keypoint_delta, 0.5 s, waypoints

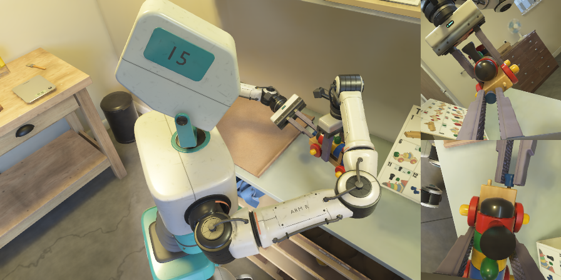R 299 782 680, 0 100 0, 88 0 48, 52. L 264 783 774, 48 0 -88, -76 50 -42, 17. Base. Camera 987, -8 70 71, 99 12 0

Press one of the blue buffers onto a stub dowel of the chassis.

R499498500510501505493501495 L511499478513492507486509492 B500500500
